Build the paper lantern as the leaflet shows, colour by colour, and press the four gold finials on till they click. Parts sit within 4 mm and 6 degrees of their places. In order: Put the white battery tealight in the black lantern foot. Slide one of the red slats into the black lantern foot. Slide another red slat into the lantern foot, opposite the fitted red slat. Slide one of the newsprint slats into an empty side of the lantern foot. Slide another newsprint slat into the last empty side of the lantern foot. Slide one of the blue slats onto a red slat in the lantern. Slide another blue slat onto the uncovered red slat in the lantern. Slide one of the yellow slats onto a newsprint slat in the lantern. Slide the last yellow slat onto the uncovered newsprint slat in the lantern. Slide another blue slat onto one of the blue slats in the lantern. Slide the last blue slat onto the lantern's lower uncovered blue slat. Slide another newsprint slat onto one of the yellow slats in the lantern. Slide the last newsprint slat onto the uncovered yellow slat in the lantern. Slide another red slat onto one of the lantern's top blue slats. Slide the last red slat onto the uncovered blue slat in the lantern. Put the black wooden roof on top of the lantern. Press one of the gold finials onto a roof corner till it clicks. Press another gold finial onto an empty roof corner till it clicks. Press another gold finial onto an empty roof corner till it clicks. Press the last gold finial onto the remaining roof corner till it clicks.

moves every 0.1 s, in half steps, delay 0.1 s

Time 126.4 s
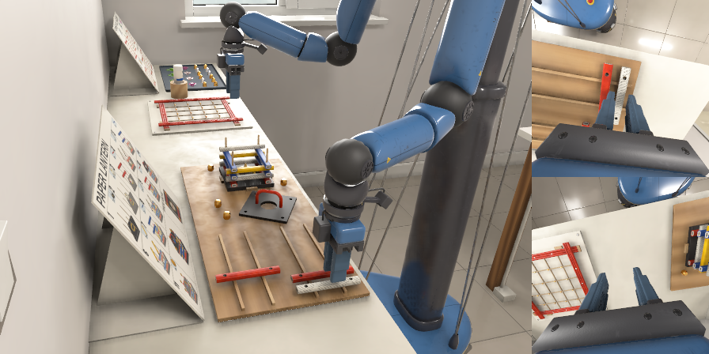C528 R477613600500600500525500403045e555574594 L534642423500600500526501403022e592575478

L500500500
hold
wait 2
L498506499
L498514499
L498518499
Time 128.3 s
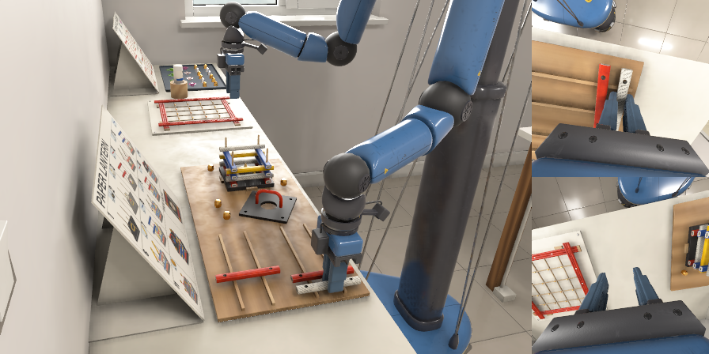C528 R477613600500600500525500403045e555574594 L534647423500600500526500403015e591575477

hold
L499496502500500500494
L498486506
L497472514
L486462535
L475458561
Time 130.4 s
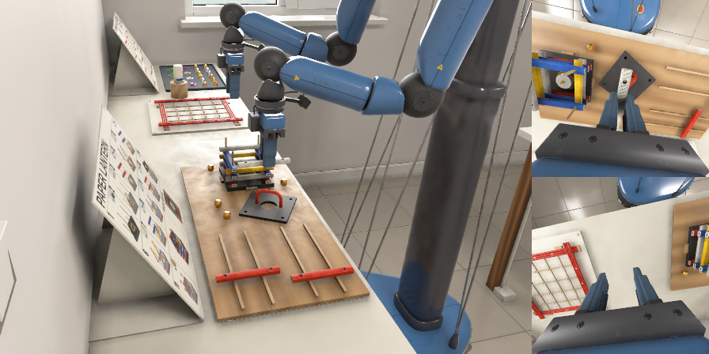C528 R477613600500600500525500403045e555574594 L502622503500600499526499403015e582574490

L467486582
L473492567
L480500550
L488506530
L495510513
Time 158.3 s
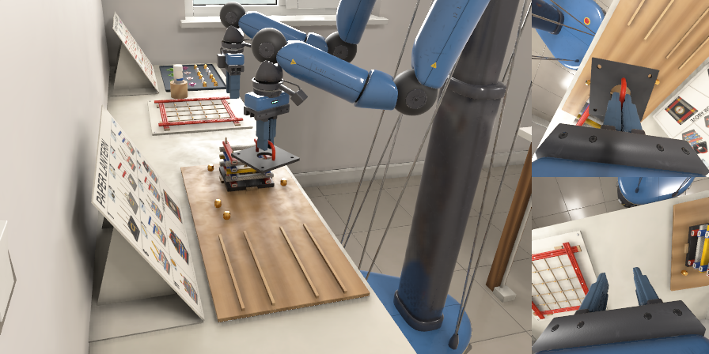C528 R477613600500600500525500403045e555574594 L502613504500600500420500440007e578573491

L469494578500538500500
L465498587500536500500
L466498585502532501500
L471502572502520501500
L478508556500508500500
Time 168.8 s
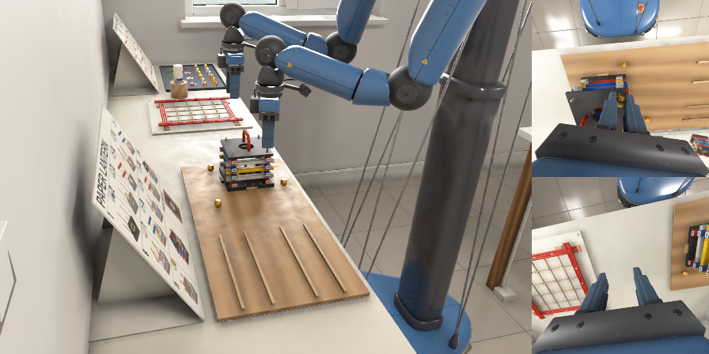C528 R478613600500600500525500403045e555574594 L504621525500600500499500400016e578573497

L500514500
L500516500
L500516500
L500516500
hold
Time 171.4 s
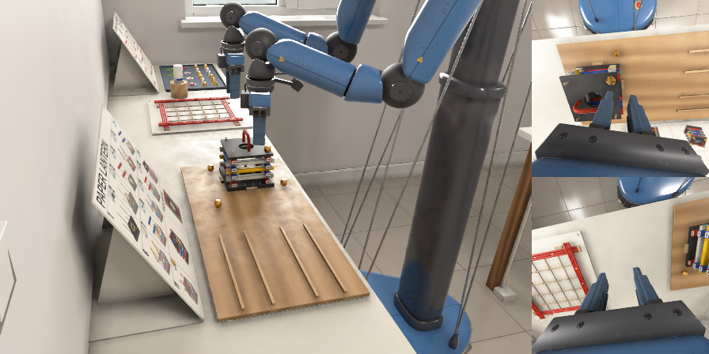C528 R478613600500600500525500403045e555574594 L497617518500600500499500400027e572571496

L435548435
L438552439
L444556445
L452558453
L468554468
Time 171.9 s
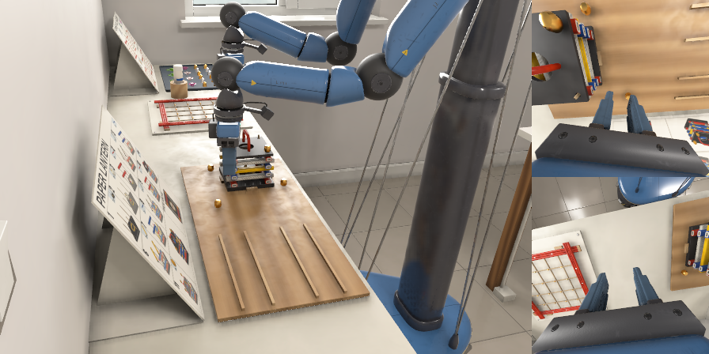C528 R477613600500600500525500403045e555574594 L480630501501600500499500400027e559565492

L480548481
L490536492
L497524497
hold
L500502500
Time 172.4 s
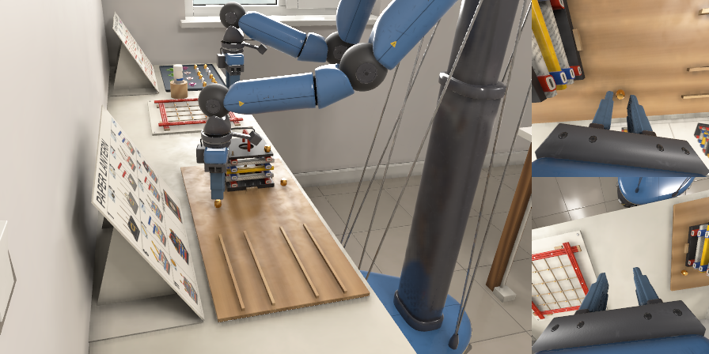C528 R477613600500600500525500403045e555574594 L474642496500600500499500400027e551561491

hold
hold
hold
L502514501
L502528501500502500500
L500528500
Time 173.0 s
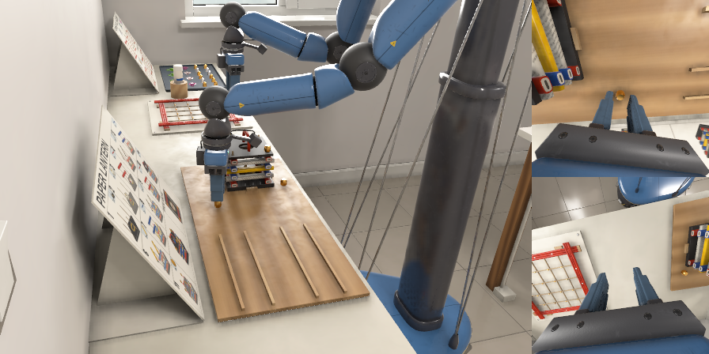C528 R477613600500600500525500403045e555574594 L475644496500600500499500400027e550560491

L500522500
hold
L502502501
hold
hold
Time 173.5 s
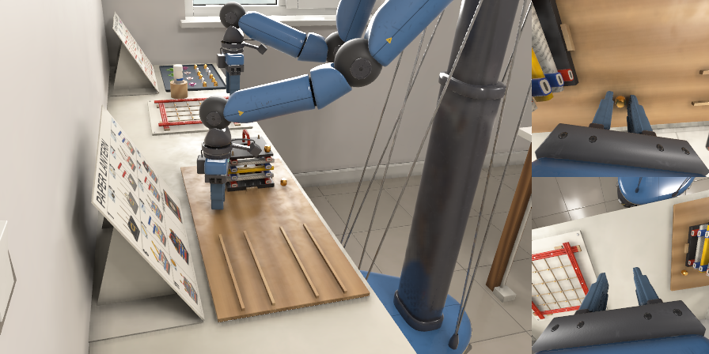C528 R477613600500600500525500403045e555574594 L475649496500600500499500400027e548559491

L500500500500500500483
hold
hold
hold
L500496500
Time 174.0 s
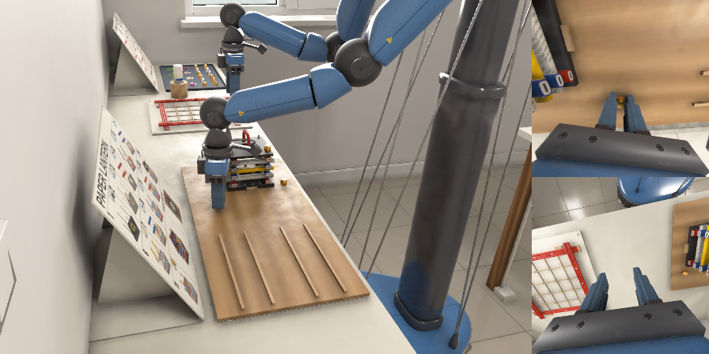C528 R477613600500600500525500403045e555574594 L475649496500600500499500400017e548559491

L500482500
L501466503
L504440510
L509418521
L514412540
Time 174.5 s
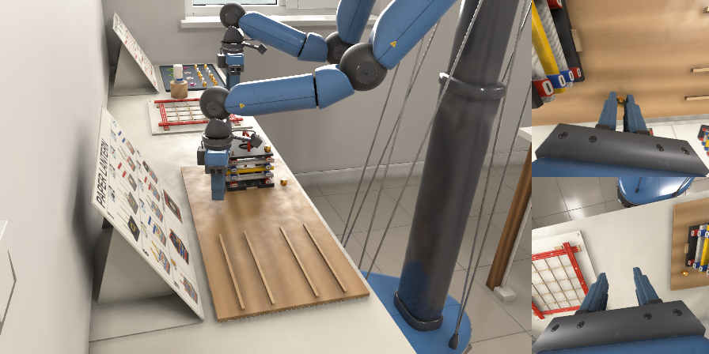C528 R477613600500600500525500403045e555574594 L475643496500600500499500400017e552561491

L520416558
L523432567
L522448569
L520464558
L514476545
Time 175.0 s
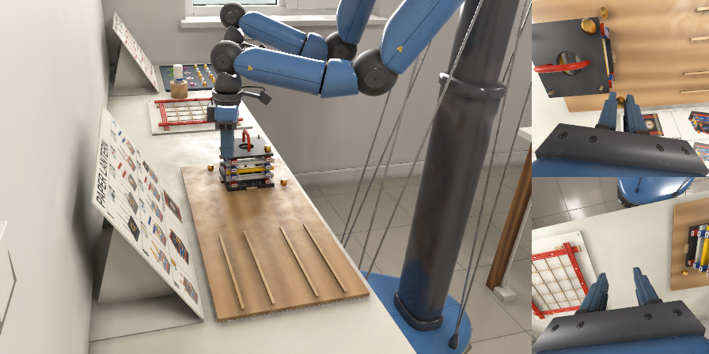C528 R478613600500600500525500403045e555574594 L480620512500600500498500400017e558565496

L510492530
L505502515
L502504505
hold
hold
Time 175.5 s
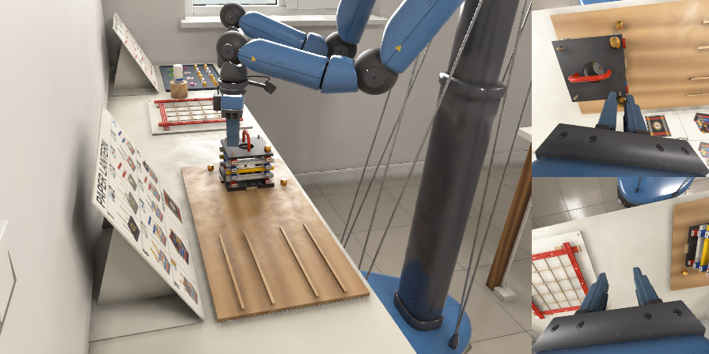C528 R477613600500600500525500403045e555574594 L482618519500600500498500400017e559565499

L500500500
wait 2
L500504500
L502510501
L502514501
L502514501
L500512500
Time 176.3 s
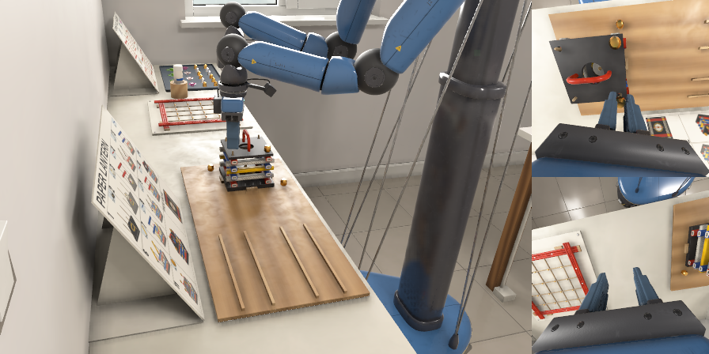C528 R477613600500600500525500403045e555574594 L482620519500600500498500400017e559565499

L500512500
L501514498
L501516498
L500516500
L500516500
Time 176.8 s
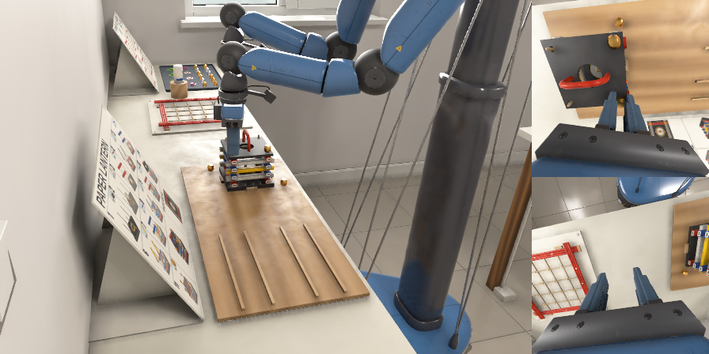C528 R477613600500600500525500403045e555574594 L482624519500600500498500400017e560565499

hold
L500514500
L500508500
L500502500
L500500500
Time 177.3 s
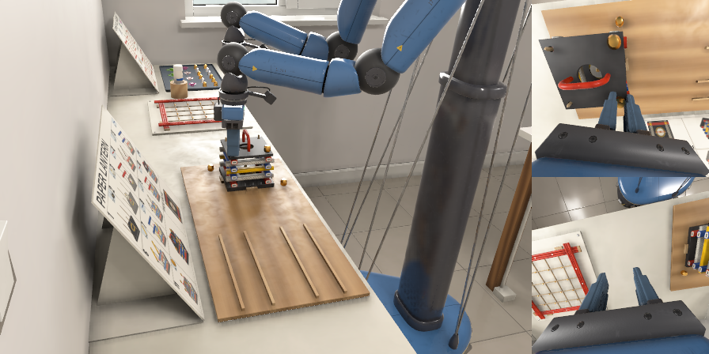C528 R478613600499600500525500403045e555574594 L482624519500600500498500400017e559565499

hold
hold
L500500500502500501510
hold
hold
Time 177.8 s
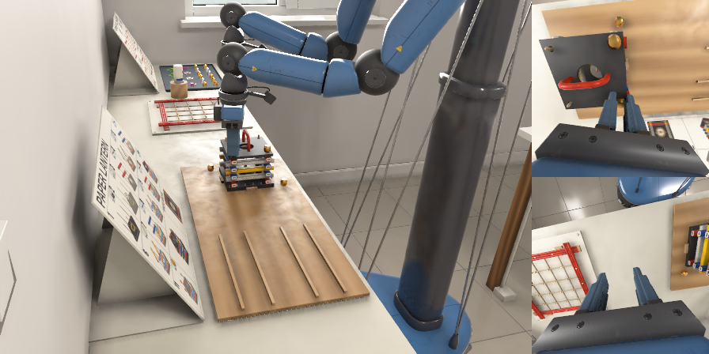C528 R478613600500600500525500403045e555574594 L482624519500600500498500400017e560565499

hold
hold
hold
L502496501
L502484501
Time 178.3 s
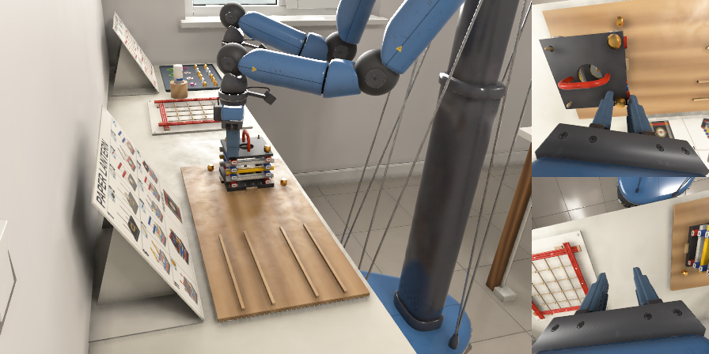C528 R477613600500600500525500403045e555574594 L482625519500600501498501400027e560565499

L507472499499500502500
L527462491500500506500
L553458485501500509500
L578466484499498513500
L592480490498498514500
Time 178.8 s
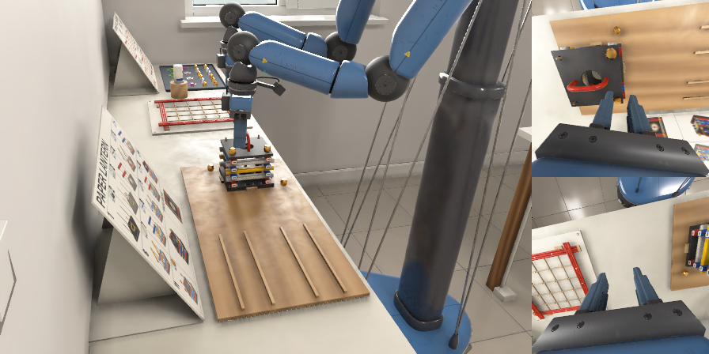C528 R477614600500600500525500403045e555574594 L488617517496600501498501400027e567569497

L591502509500500515500
L582522526500500515500
L566540533500500515500
L549552535499500513500
L531568525501500509500
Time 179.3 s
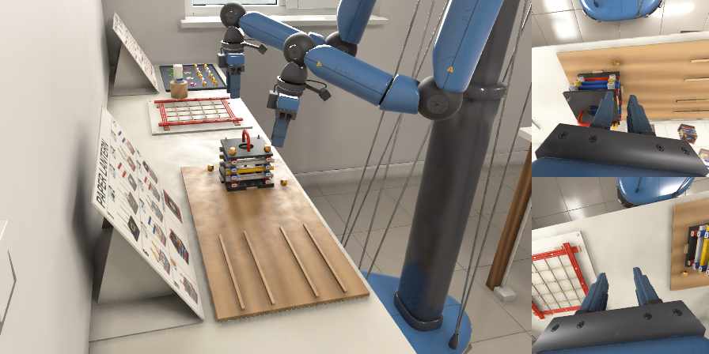C528 R478613600500600500525500403045e555574594 L511619521481598501499500400027e595576491

L517580516501500507500
L508576507
L499562504
L496544500
L498528499
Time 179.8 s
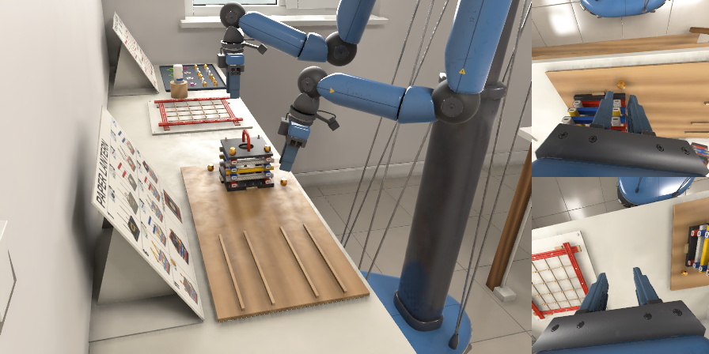C528 R478613600500600500525500403045e555574594 L515638525476597500499500400027e600576488

L500512500
L500502500
hold
hold
hold
L500514500
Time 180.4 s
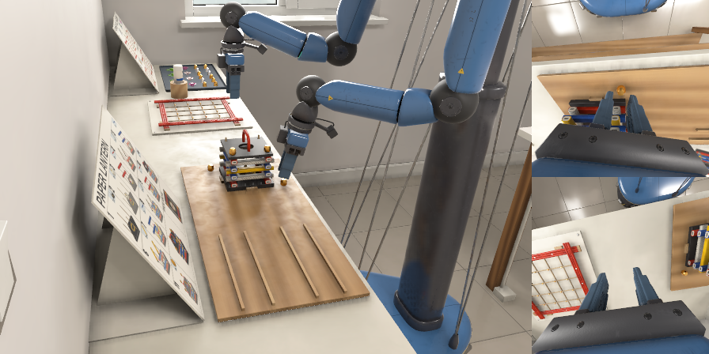C528 R478613600500600500525500403045e555574594 L515642525475597501499501400027e600576489

L500528500498500499500
L498528499
L500522500
L502512501
hold
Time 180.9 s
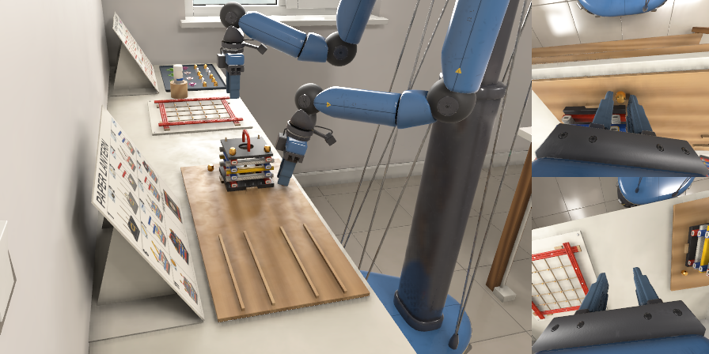C528 R477613600500600500525500403045e555574594 L514647525476597500499500400027e599576489

L500500500
hold
L500500500500500500483
hold
hold
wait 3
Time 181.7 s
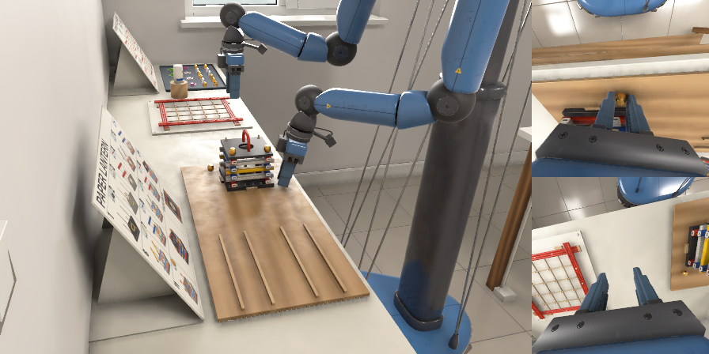C528 R477613600500600500525500403045e555574594 L515648525476597500499500400017e599576489

L500496500
L500484500
L500466500
L499440502
L496418505
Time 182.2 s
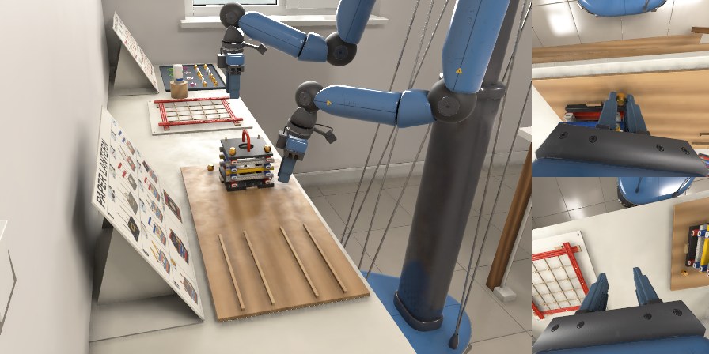C528 R477613600500600500525500403045e555574594 L514644525476597500499500400017e599576489

L488406513
L480404524
L470420537
L458440550
L450464560
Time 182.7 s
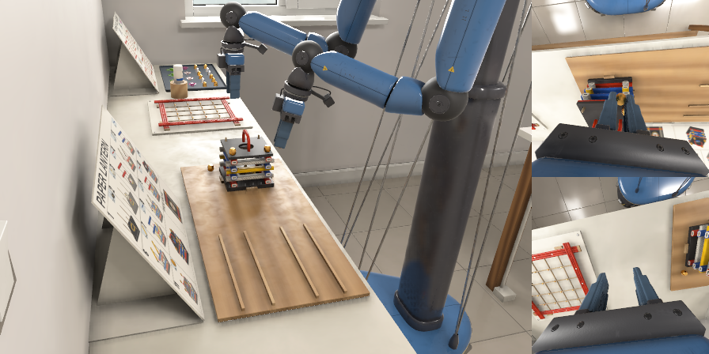C528 R478613600500600500525500403045e555574594 L510621530476597500499500400017e594576492

L449484563
L457496554
L467500540
L481506525
L491510512
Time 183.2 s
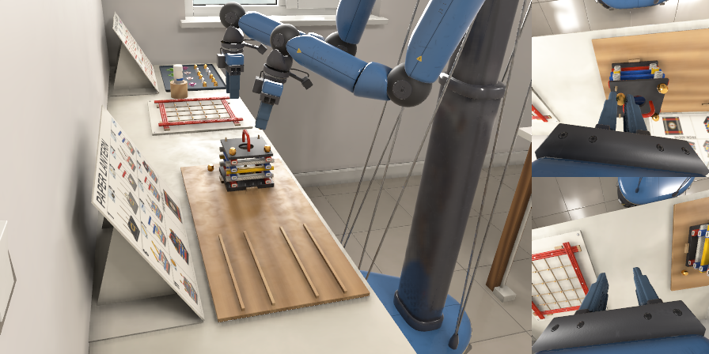C528 R477613600500600500525500403045e555574594 L498616545476597500499499400017e579572503

hold
hold
hold
hold
hold
L503506499
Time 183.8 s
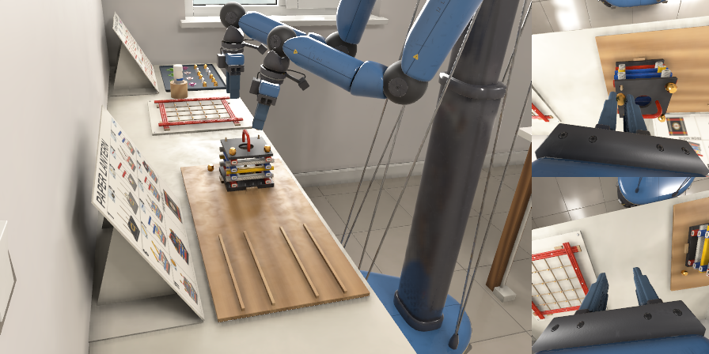C528 R477613600500600500525500403045e555574594 L497617547476597500499500400017e577572504

L503512499
L503514499
L500514500
L500514500
L500512500
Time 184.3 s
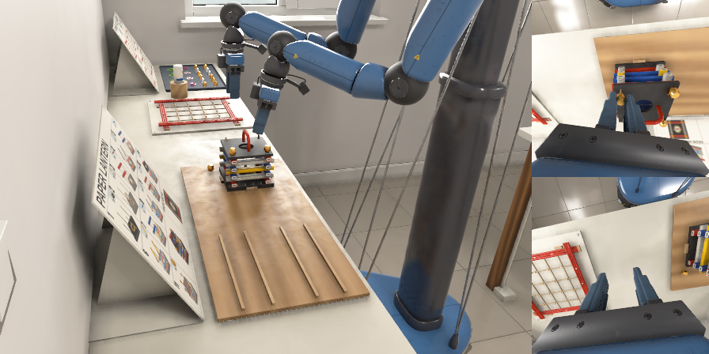C528 R478613600500600500525500403045e555574594 L497621546476597500499500400017e578572503

L500514500
L500516500
L500516500
L500518500
L500518500
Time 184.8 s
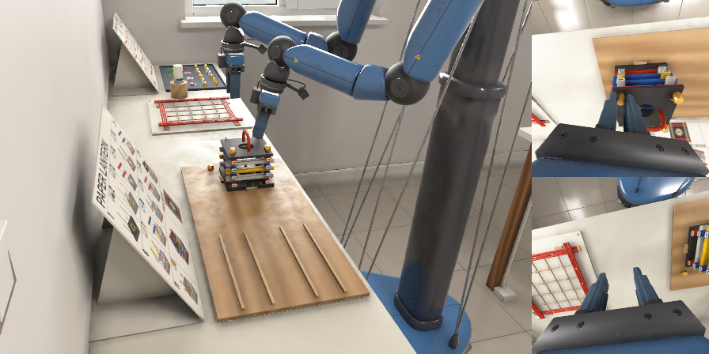C528 R478613600499600500525500403045e555574594 L497624546476597500499500400017e578572503

hold
L500510500
L501504498
L500502500
hold
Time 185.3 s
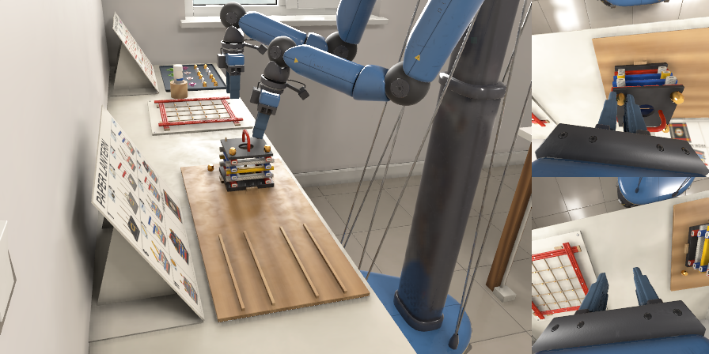C528 R478613600500600500525500403045e555574594 L497624546475597500499500400017e578572503

L500502500
hold
R500500500500500500482 L500502500501500498510
hold
hold
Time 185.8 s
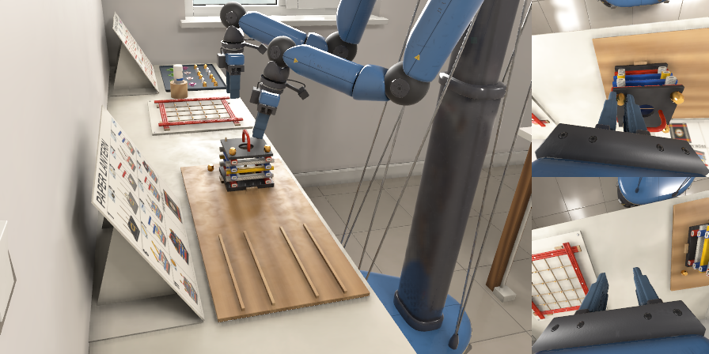C528 R478613600500600500525500403045e555574594 L497624546476597500499500400017e578572503

hold
hold
hold
R499500497 L500496500
R496504488501504498500 L501484496
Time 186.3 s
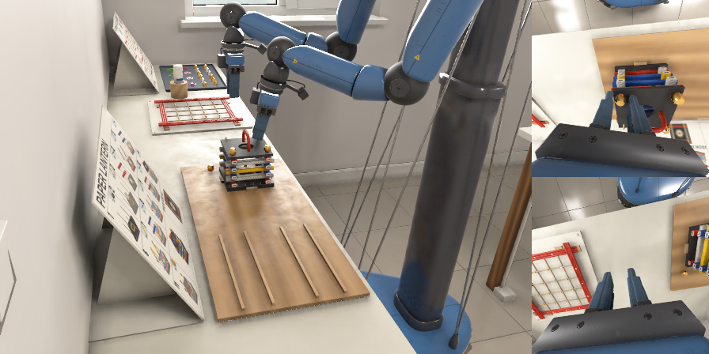C528 R478613600500600500525500403027e555574594 L497624546476597500499500400027e578572503

R494512472501508496500 L502472490501498498500
R491522447500514494500 L506468468500496496500
R486530428500522489500 L512468444500492494500
R483534418499528487500 L515478420502490490500
R485536414499530487500 L518488402502490490500
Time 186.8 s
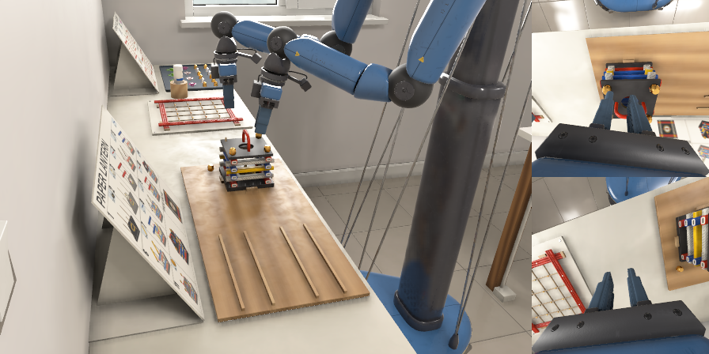C528 R475619587507600500511499401027e551573591 L499617538480598500504501400027e579573501

R486536412500532485500 L520494396500490489500
R483534413499532487500 L520494396500488489500
R482536411498526488500 L520494396500488489500
R482540411497522490500 L520494396500488489500
R483540413499520491500 L520494396501488487500
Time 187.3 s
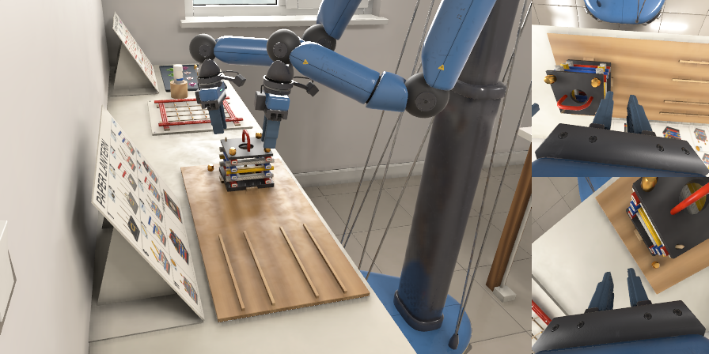C528 R470630562519598496484499401027e538568584 L504615509490599500514501401027e586575492

R484536422499518493500 L520494396500490489500
R487532436 L518496395499492491500
R489530452498504499500 L520496396499492493500
R493526474 L519494404498494495500
R496518490 L515494413498496495500
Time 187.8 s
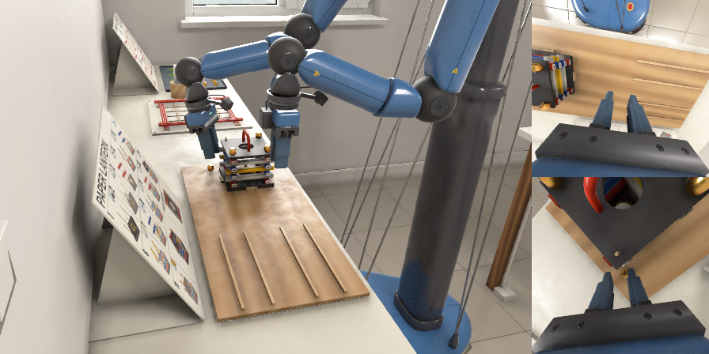C528 R467640544524597494473500404027e526560575 L510613480498600501523501403027e588575487

R499510497 L511496429
L509500445499498497500
L505504465
L503506482
L500506494
